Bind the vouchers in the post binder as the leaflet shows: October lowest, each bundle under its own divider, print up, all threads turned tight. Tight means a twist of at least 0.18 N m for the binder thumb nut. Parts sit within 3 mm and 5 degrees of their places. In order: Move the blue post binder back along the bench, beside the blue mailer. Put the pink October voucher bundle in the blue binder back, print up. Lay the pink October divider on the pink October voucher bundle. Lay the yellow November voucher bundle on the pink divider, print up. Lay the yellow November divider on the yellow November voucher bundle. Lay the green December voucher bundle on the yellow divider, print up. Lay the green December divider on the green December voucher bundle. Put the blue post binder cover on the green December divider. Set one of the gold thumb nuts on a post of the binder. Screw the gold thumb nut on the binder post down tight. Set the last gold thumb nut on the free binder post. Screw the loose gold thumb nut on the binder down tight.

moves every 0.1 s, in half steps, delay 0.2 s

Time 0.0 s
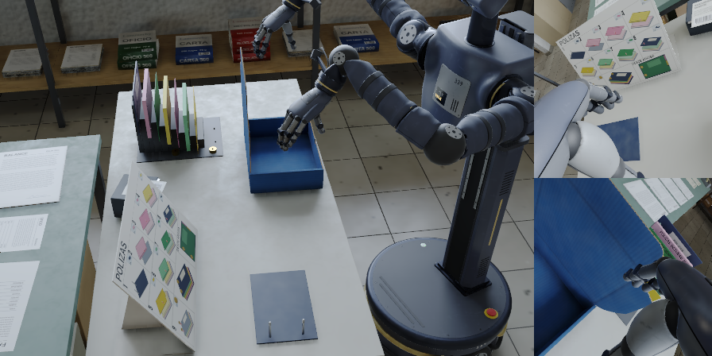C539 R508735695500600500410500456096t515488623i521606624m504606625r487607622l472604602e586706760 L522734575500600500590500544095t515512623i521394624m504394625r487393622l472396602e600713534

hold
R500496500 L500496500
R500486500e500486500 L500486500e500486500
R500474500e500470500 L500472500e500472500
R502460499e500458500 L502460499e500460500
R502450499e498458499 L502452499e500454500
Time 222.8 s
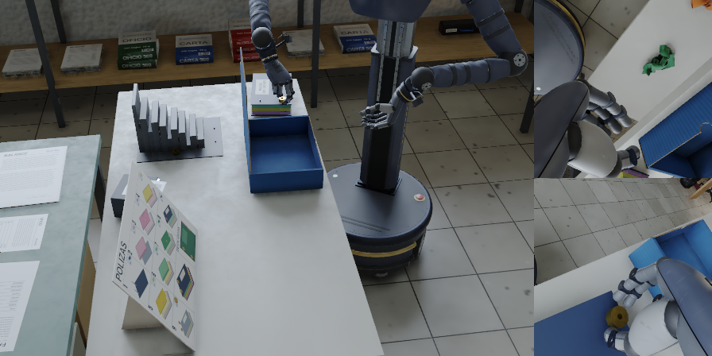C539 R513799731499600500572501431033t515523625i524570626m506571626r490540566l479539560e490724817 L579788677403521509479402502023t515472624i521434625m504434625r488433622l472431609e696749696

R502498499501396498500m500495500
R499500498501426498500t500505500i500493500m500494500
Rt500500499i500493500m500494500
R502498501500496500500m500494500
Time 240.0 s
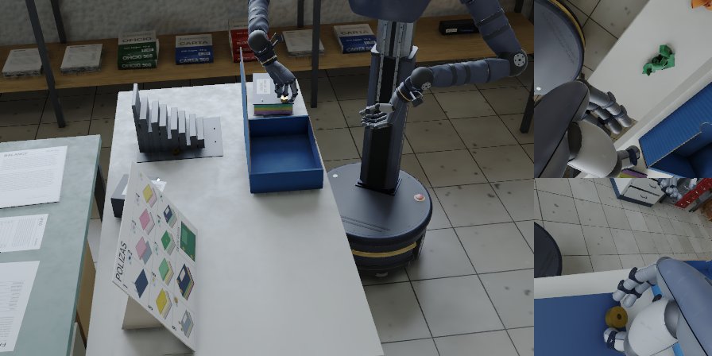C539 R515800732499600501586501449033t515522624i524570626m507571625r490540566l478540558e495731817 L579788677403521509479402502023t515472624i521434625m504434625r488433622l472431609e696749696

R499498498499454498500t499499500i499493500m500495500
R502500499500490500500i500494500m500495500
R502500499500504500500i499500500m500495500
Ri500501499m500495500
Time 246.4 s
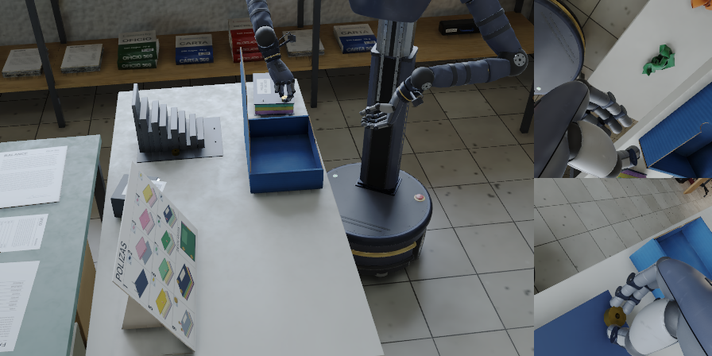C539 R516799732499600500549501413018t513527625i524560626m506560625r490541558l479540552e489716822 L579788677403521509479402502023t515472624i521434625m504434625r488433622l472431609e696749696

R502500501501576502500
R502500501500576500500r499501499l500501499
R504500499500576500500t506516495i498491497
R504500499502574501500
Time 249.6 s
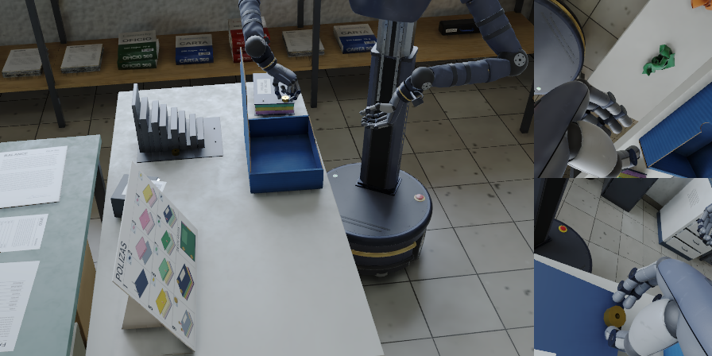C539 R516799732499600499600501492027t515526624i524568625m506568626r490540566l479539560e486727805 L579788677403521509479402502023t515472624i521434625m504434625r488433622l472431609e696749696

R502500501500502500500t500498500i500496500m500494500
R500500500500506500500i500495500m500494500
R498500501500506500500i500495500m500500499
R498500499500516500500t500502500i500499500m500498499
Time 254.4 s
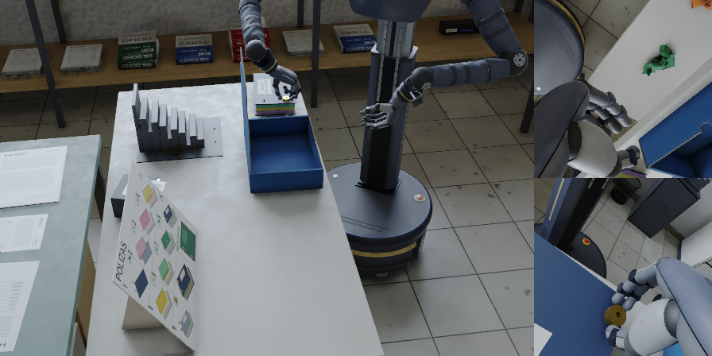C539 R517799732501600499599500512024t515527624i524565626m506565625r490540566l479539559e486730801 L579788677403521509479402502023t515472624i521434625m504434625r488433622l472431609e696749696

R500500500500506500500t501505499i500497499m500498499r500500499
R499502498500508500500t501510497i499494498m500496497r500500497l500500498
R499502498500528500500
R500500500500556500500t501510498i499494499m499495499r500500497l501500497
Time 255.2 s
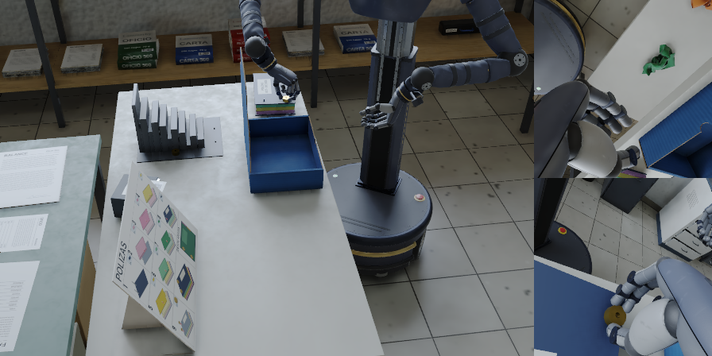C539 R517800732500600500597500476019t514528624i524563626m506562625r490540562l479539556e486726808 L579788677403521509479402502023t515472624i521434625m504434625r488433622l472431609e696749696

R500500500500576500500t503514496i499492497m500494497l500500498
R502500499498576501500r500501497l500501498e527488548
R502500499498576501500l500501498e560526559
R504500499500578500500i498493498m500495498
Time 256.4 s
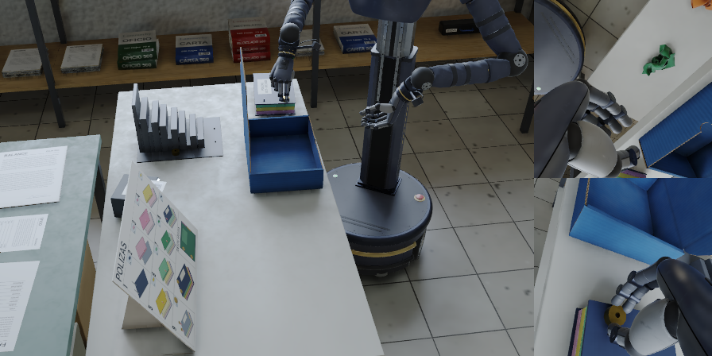C539 R516799732500600499463500407019t514529624i524563626m506562625r490542556l478542551e543747833 L579788677403521509479402502023t515472624i521434625m504434625r488433622l472431609e696749696

R503500497500552500500e537520470
R503500497500522500500
Rt503511498
Rt504512497
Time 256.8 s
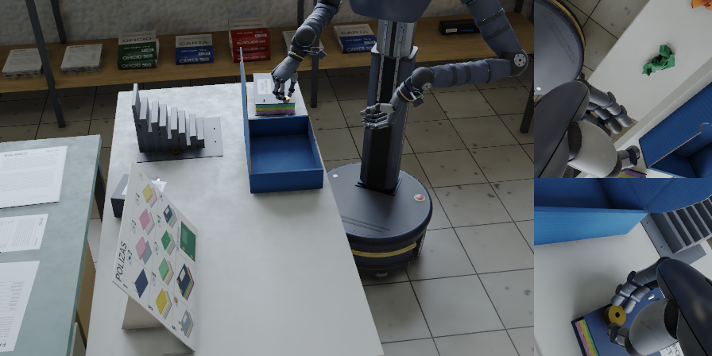C539 R516799733500600500423500436019t514529624i524563626m506563625r490543556l478542551e561753825 L579788677403521509479402502023t515472624i521434625m504434625r488433622l472431609e696749696

Rt503511498i498493498
R502500499500498500500t501505499i499497499m500498499e485498507
R502500499499494498500t500500499i500501500m500501500e472494511
R502502499499494498500t500498500i501502500m500502500e474494510
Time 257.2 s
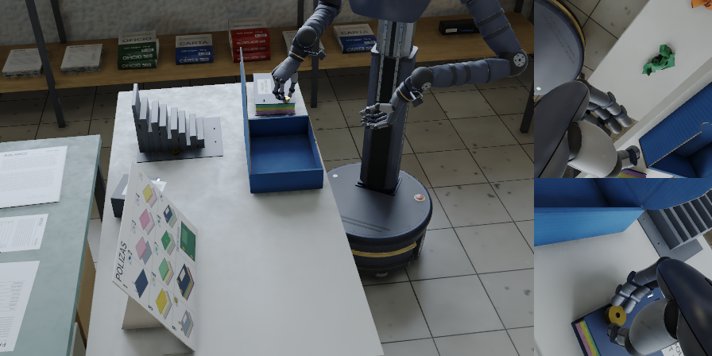C539 R516799732500600500422500437019t514529624i524563626m506563625r490543556l478542551e562754825 L579788677403521509479402502023t515472624i521434625m504434625r488433622l472431609e696749696

R502502499500492500500t500497500i500503500m500503500
R502502499500464500500t500496500i500504500m500504500
R502500499500426500500t501495500i500507500m500506500r500498504l500499503
R498500501502406499500t501497500i500505500
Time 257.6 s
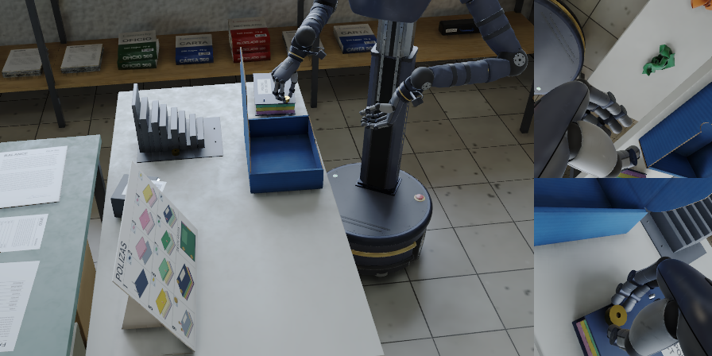C539 R517800732500600500425500434023t514527624i524565626m506565625r490543556l478542551e556752827 L579788677403521509479402502023t515472624i521434625m504434625r488433622l472431609e696749696

R496500501501404498500r500498507l501498506e319412524
R499500502499402498500e353418499
R502498499499400498500r500500504l500500503e372428479
R501498496498402499500r500500502l500500502e361420450
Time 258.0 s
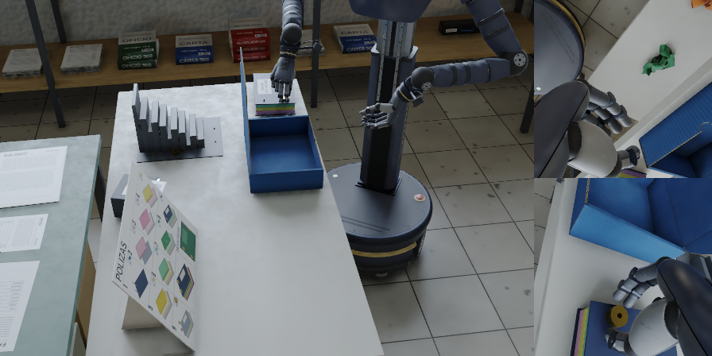C539 R517800733500600501485501401034t515523624i524571626m506571625r490541561l478540556e516734834 L579788677403521509479402502023t515472624i521434625m504434625r488433622l472431609e696749696

R499498496498404499500r500500502e356412427
R494500500500404500500i500499500r500500502e388434421
R492500500500406500500l501500501
R498496501499404498500
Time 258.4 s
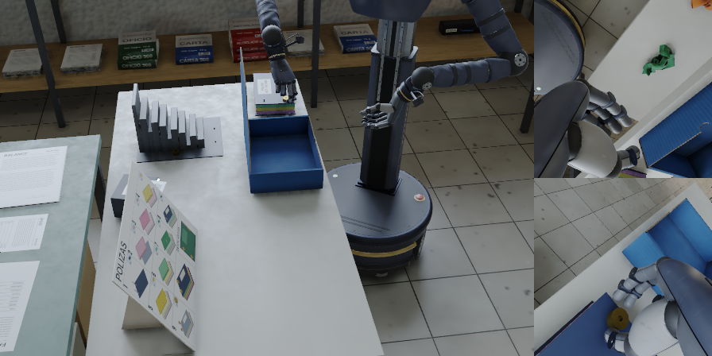C539 R517800732499600501554501416034t515523624i524571626m506571625r490540565l478539558e490719821 L579788677403521509479402502023t515472624i521434625m504434625r488433622l472431609e696749696

R502496501501400498500
R502498499501400498500t500504501i500493500m500495500
R499500498499400498500
R499500498499422498500t500504500i500493499m500495500
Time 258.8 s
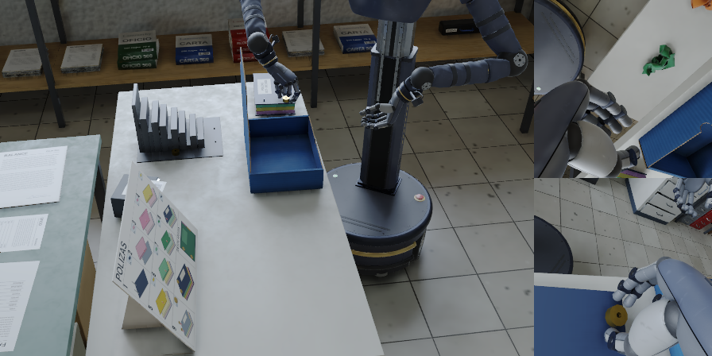C539 R517800733499600500593501463033t515523624i524570626m506571625r490541566l479539559e486723811 L579788677403521509479402502023t515472624i521434625m504434625r488433622l472431609e696749696

R499498498502462499500t500506500i500493500m500495500
R500498500502492501500t500506500i500498500m500495500
R501500502500504500500t500501500m500495500
R500500500500506500500t500503499i499497499m500499500
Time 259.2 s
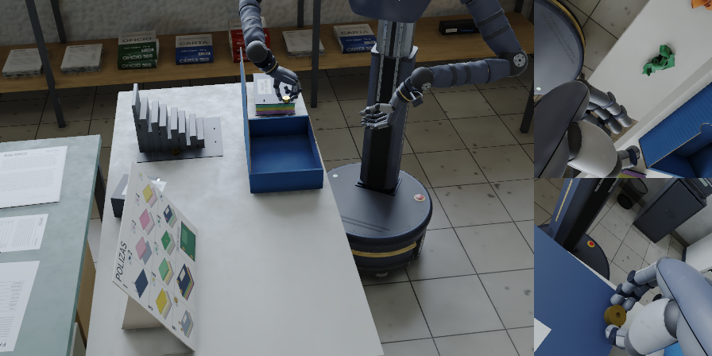C539 R517800732500600499599500515023t515527625i524564626m506565625r490541566l479539559e486731800 L579788677403521509479402502023t515472624i521434625m504434625r488433622l472431609e696749696

R500500500500506500500t501509497i499493498m500498498
R500500500500520500500t502514497i499491498m500496498r500500497l500500497
R500500500500550500500m500495498
R500500500500570500500t502513497r500500497
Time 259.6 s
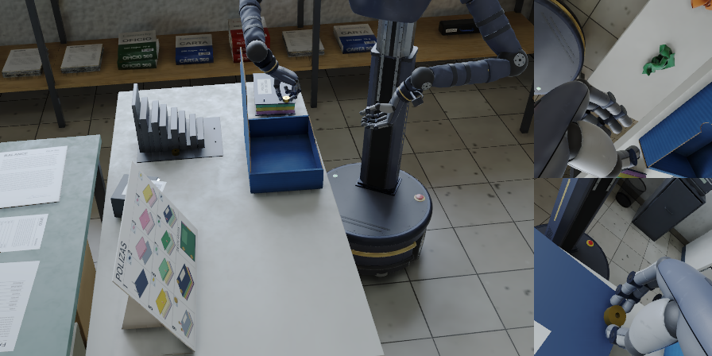C539 R517800732500600500599500512020t514527625i524563626m506563626r490541566l479539559e486730800 L579788677403521509479402502023t515472624i521434625m504434625r488433622l472431609e696749696

R501500502500576500500r500500497l501501498e505464557
R500500500500576500500t504515496i497491497m499495498l501501498
R502500499498578501500t505516496m499494498r500500497l501501498
R502500499499578502500t505517495i498490497r500501497l500500498
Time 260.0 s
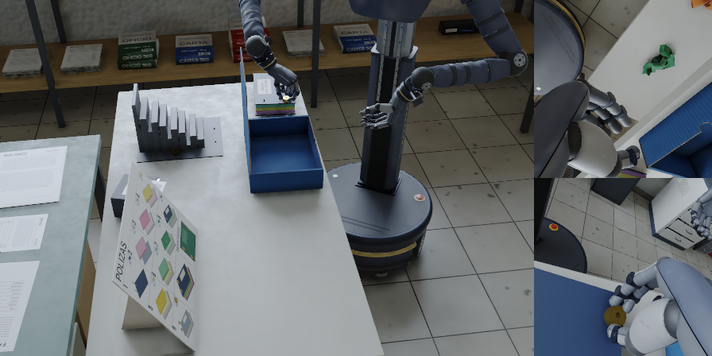C539 R517800732500600500595500468018t513528625i525561626m506562625r490541562l479540556e486724810 L579788677403521509479402502023t515472624i521434625m504434625r488433622l472431609e696749696

R502500499498576501500l500500498e517476543
R502500499500576500500r500501497l500500498e544510554
R504500499500578500500t505517495l500501498
R504500499498578501500e624584571
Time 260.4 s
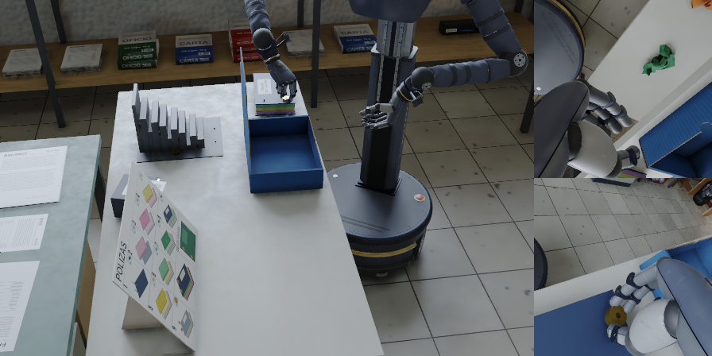C539 R517800732500600500557500418018t513529625i525561626m506562625r490541559l479541553e491718822 L579788677403521509479402502023t515472624i521434625m504434625r488433622l472431609e696749696

R502500499499578502500i498492497r500501499l500501499
R502500501501578502500
R502500499502578501500
R502500499502580501500
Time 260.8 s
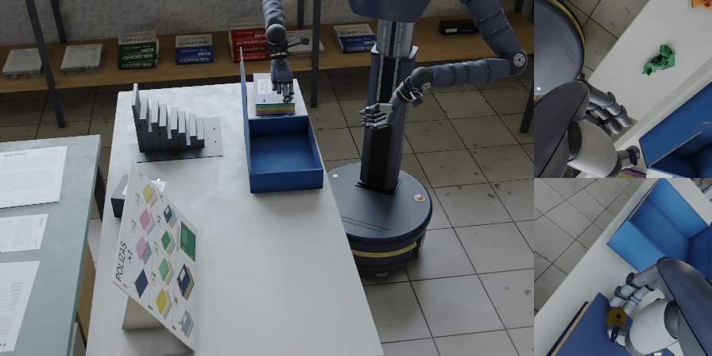C539 R517800732500600499510499401018t513528625i525560626m506561625r490542557l478542551e511731833 L579788677403521509479402502023t515472624i521434625m504434625r488433622l472431609e696749696

R502500499502580501500
R502500499502578499500e655554446
R504500499502578499500e604536449
R504500499501560502500t506516496i497489497m500494497e553522463
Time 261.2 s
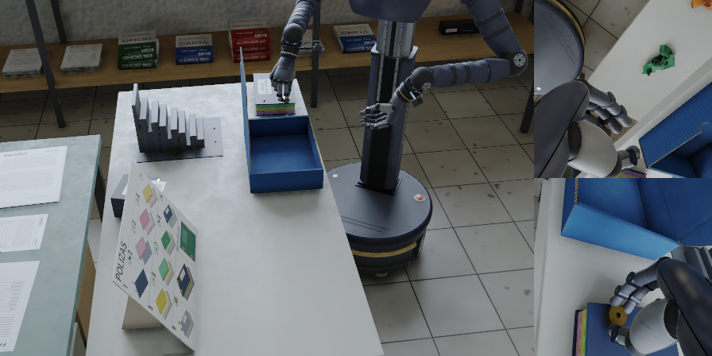C539 R517800732500600500454500411018t513529624i525561626m506562625r490542556l478542551e548749832 L579788677403521509479402502023t515472624i521434625m504434625r488433622l472431609e696749696

R502500499501530502500
hold
hold
hold
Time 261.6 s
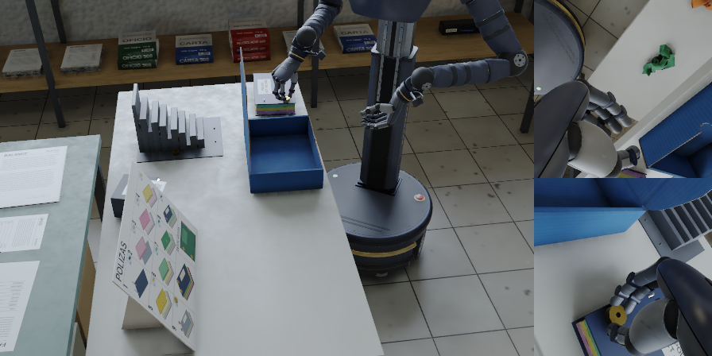C539 R517800732500600500422500437018t515529625i525562626m506562625r490542556l478542551e562753825 L579788677403521509479402502023t515472624i521434625m504434625r488433622l472431609e696749696

hold
Rt503512497i498491497m500496498e487498504
R502500499501498498500t501504499i499497499m500498499
R502500499501496498500t500499500i500501500m500501500e470496511
R504498499500488500500t500498500i500502500m500502500e458490519
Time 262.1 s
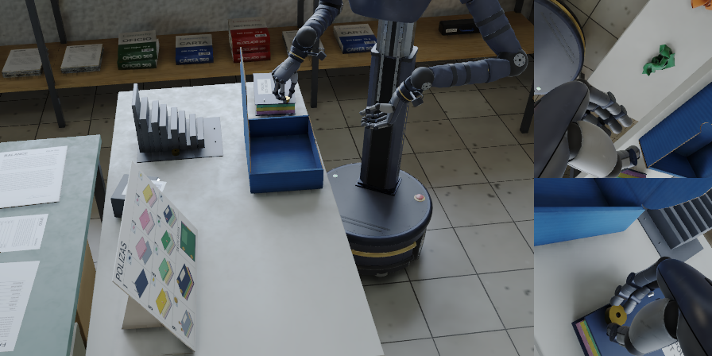C539 R517800732500600500422500438018t515529625i525562626m506562625r490542556l478542551e561753825 L579788677403521509479402502023t515472624i521434625m504434625r488433622l472431609e696749696

R504500499500456500500t500497500i500503500m500503500
R502500499500420500500t500496500i500504500m500504500e352442556
R499502502501400498500t501495500i499509499m500507500r500499502l501498502e345430546
R497500503499394498500i499506499m501507500r500498506l501497503e362432521
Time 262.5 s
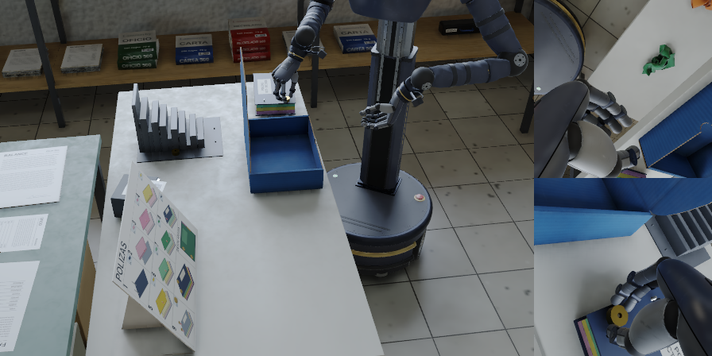C539 R517800732500600501438501421024t514526625i525565627m505566625r490542556l478542551e541747832 L579788677403521509479402502023t515472624i521434625m504434625r488433622l472431609e696749696

R498498501499392498500m501503500r500500505l501498506e370436498
R499498498498392499500t500500499r500499503l500499505e367438474
R499496496498392499500i500499500r500500502e351426450
R497498497499392498500t500505500i500496500m500497500r500499504l500500503e359430428
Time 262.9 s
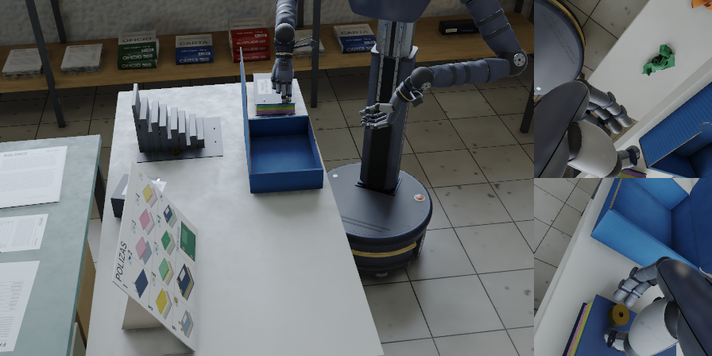C539 R517800733500600502502502400035t515522625i524572626m506572625r490541561l479539555e519737834 L579788677403521509479402502023t515472624i521434625m504434625r488433622l472431609e696749696

R494498500500392500500t500504500i500494500m500495500e400460420
R496498499499398498500i500494500m500495500
R500498500499434498500t500504500i500494500m500495500
R500498500499476498500i500494500m500495500
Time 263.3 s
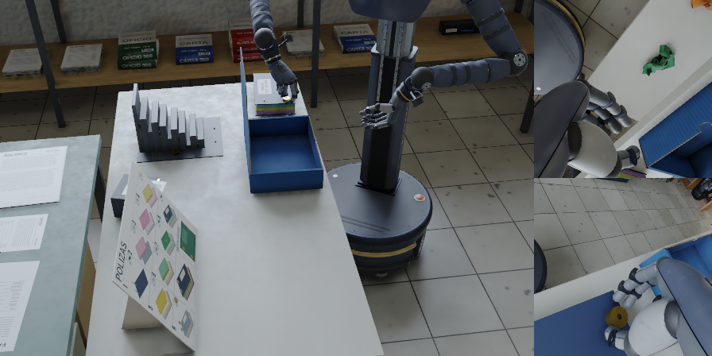C539 R517800732499600501572502431028t515526624i524568626m506569625r490540565l479539559e493725820 L579788677403521509479402502023t515472624i521434625m504434625r488433622l472431609e696749696

R501500502499498498500t500499500i500494500m500495500
R500500500500504500500t500498500m500495500
R500500500500506500500t500504499i500498499m500499499
R500500500500508500500t501510498i499495498m500497498r500500499l500500499
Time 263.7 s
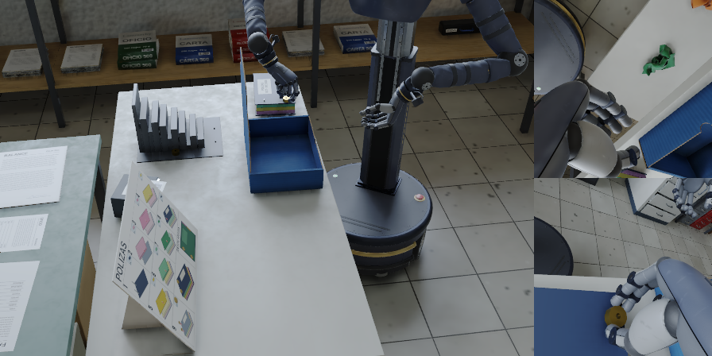C539 R517800732499600500589501454021t515527625i524562626m506563626r490540566l479539560e490726815 L579788677403521509479402502023t515472624i521434625m504434625r488433622l472431609e696749696

R498500501500530500500t501515496i499493497m500495497r500500497l501500497
R500500500500556500500t501515496i499492497m499493497
R500498500498570501500r500500497e527488548
R500498500498572501500t502514497r500500497l501500497
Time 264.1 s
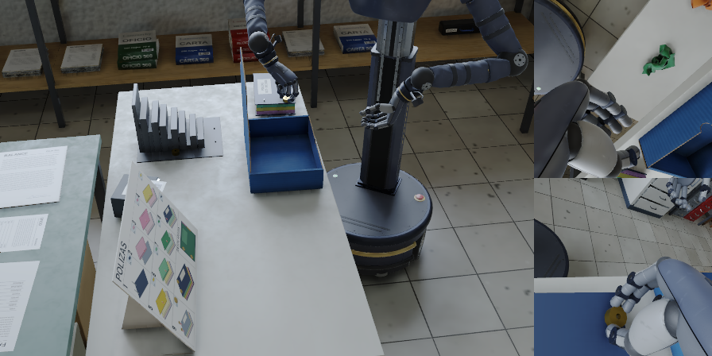C539 R517800732500600501583501445019t515528624i524561625m507562625r490540564l479539558e491725817 L579788677403521509479402502023t515472624i521434625m504434625r488433622l472431609e696749696

R502500499500572500500t503513497e571532554
R502500499500572500500i498492498r500500497
R502498499500574500500r500500497l500500498
R502498499501574502500
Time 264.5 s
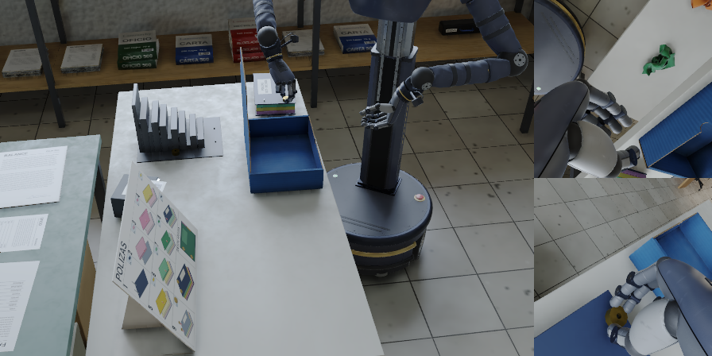C539 R517800732500600501544500410018t514528624i525560625m506562625r491540561l480539555e500726827 L579788677403521509479402502023t515472624i521434625m504434625r488433622l472431609e696749696

R500500500501574502500
R501500502501570502500t503514496r499501498l500501499
R502500501502546499500
hold
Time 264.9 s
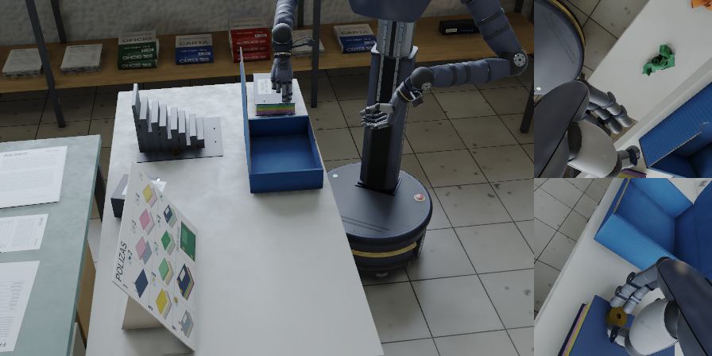C539 R517800732500600500485500401018t514529624i524561626m506562625r491540558l479539553e536744834 L579788677403521509479402502023t515472624i521434625m504434625r488433622l472431609e696749696

R500500500500502500500t503513497i498491497r500502499l500501499
hold
hold
R502500499501496502500t502511497i498493497m500495498
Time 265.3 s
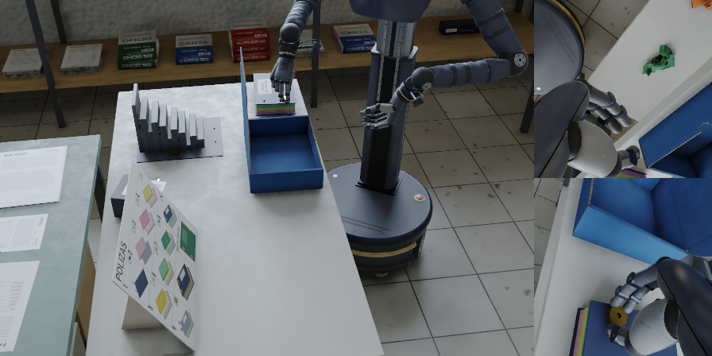C539 R517800732501600500471500404018t515529624i524561626m506562625r490542556l478541552e541746833 L579788677403521509479402502023t515472624i521434625m504434625r488433622l472431609e696749696

R502500501501494502500t501504499i499497499m500498499
R501500502500494500500t500499500i500501500m500501500r500499500
R501500502500488500500t500498500i501502500m500502500e482492503
R501500502500458500500t500497500i500503500m500503500
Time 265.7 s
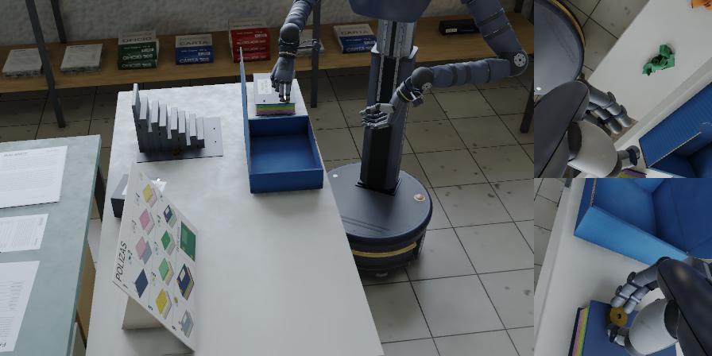C539 R517800732500600500473500404019t515528624i524561626m506563625r490542556l478541551e540746833 L579788677403521509479402502023t515472624i521434625m504434625r488433622l472431609e696749696

R500500500500424500500t500496500i500504500m500504500
R498500501500406500500t500495500i500508500m500506500r500500503l501498502
R498500499499404498500t500497500r500499504l500498505e312394445
R498500499501404498500i500504500m501503500r500499507l500500504e354414426
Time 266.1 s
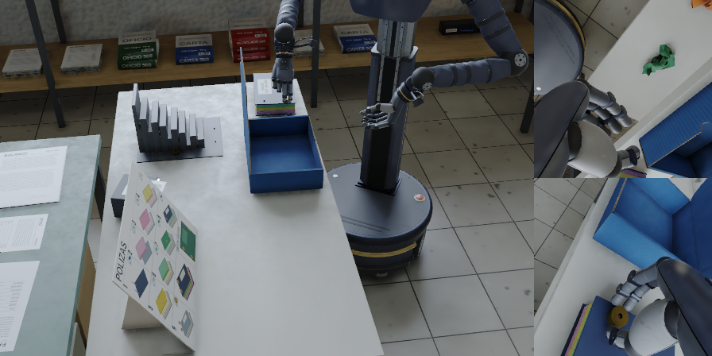C539 R518800733499600500504501400025t514525624i524565626m506566625r490541556l478541551e522738834 L579788677403521509479402502023t515472624i521434625m504434625r488433622l472431609e696749696

R498498501502404499500t501506500i499494500m501495500r500499507l500500506
R498496501499404498500m501495500e448496432
R500498500499412496500i500493499m500495500
R500498500499444496500t500504500i500493500m500495500
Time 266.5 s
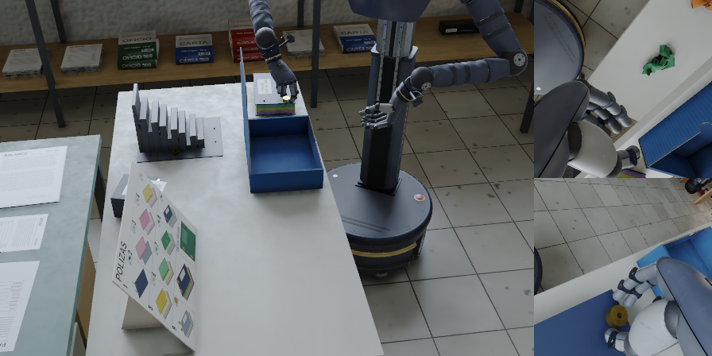C539 R517800733498600501568502427031t515523624i524570626m506570625r490540563l478540556e490720820 L579788677403521509479402502023t515472624i521434625m504434625r488433622l472431609e696749696

R499498498499482498500t499499500i500494500m500495500
R502500499500500500500t499499500i499500500m500498500
R500500500500504500500t500506499i499498499m500498499
R498500499500506500500t501513497i499496498m499497498r500500498l500500498
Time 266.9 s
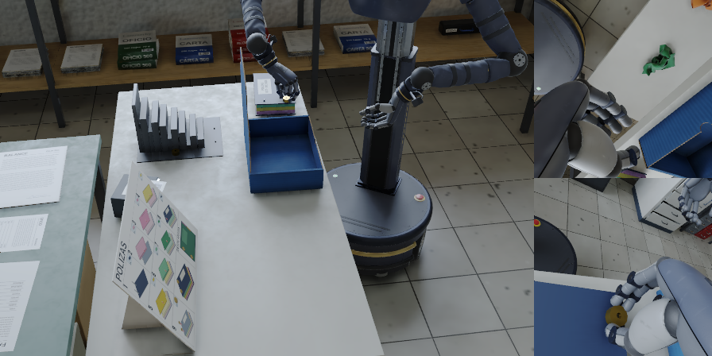C539 R517800733500600500592500460021t516527625i524562626m507564626r490540566l479539559e488724813 L579788677403521509479402502023t515472624i521434625m504434625r488433622l472431609e696749696

R499500498500510500500t501517495i499493497m499495497r500500497l501500497
R499500498500534500500t501515496
R499500498500562500500i499492498m500493498r500500497l501501497
R501498498499578502500t500512497i499493498m500494498r500500497e517474547
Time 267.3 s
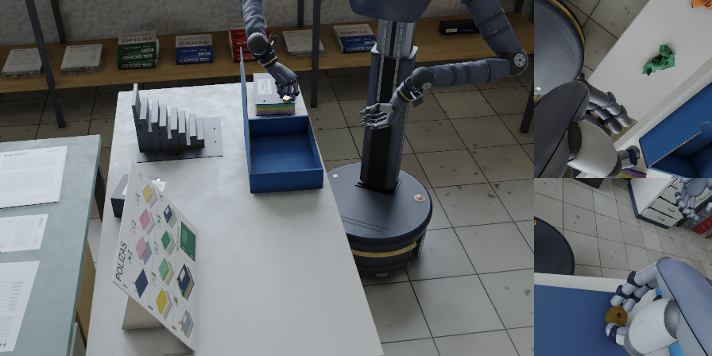C539 R517800733500600500589500453019t516529624i524562625m506563625r491540563l479539557e488723815 L579788677403521509479402502023t515472624i521434625m504434625r488433622l472431609e696749696

R501498498499580502500t500509498i499494499m500495499l500500498
R501500498498578501500r500500497l500500498e571534560
R501500498499578498500t501510497l500500498
R500500500500580500500t502513496m500495498r500501497l500501498
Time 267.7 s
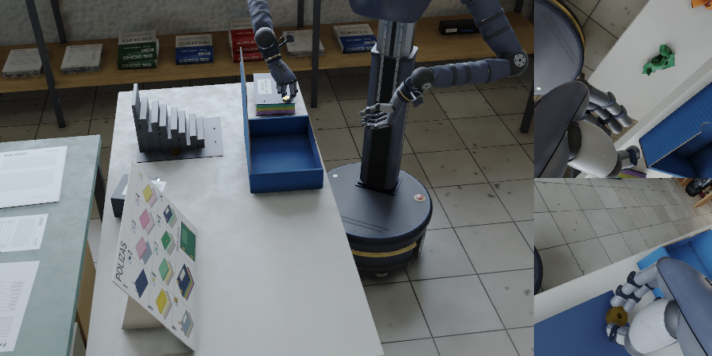C539 R517800733499600500557501418019t515529624i524561625m506564625r491540561l479540555e491720823 L579788677403521509479402502023t515472624i521434625m504434625r488433622l472431609e696749696

R500500500501580502500t502514496m500494497l500501498e669596538
R498500501501580502500t503515496i499494498m500493497
R498500501501574502500t503513497r499501499l500501499
R498500501502548501500
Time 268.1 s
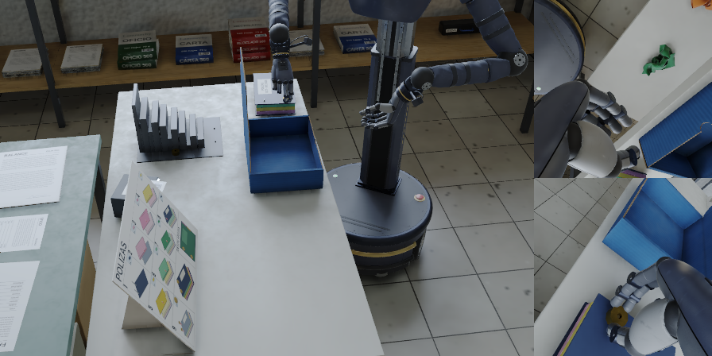C539 R517800732500600500502500400018t514529624i524561626m506564625r491540557l479541552e519736835 L579788677403521509479402502023t515472624i521434625m504434625r488433622l472431609e696749696

Rr499501499
R499500502r500502499
Rt503514496i498493498m499491497
Rt502511497i499494498m499494498
